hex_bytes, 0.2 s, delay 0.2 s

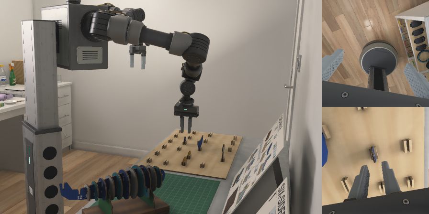R 131 446 1650, 0 100 0, -95 0 31, 24. L -131 182 2065, 0 100 0, 59 0 -81, 110. Base. Camera 515, 1 20 98, 100 -3 0

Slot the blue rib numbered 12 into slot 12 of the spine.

8097F78CC800800800C84800800800800800800000800800800
